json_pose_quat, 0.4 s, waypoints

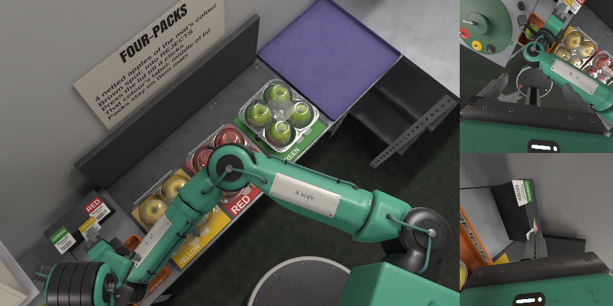R 767 15 156, 81 -34 -48, 45 -18 88, 0. L 576 76 406, 0 0 -100, 0 -100 0, 110. Base. Camera 380 -12 1193, 13 -29 -95, -92 -40 0
{"right": {"position": [0.767, 0.015, 0.156], "rotation": [0.427, 0.714, 0.479, 0.279], "gripper": 0.000}, "left": {"position": [0.576, 0.076, 0.406], "rotation": [0.000, 1.000, 0.000, -0.001], "gripper": 0.110}, "base": [0.000, 0.000, 0.000]}

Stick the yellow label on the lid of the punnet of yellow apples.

{"right": {"position": [0.649, -0.077, 0.161], "rotation": [0.375, 0.744, 0.496, 0.245]}, "left": {"position": [0.575, 0.075, 0.406], "rotation": [-0.001, 1.000, 0.000, -0.001]}}
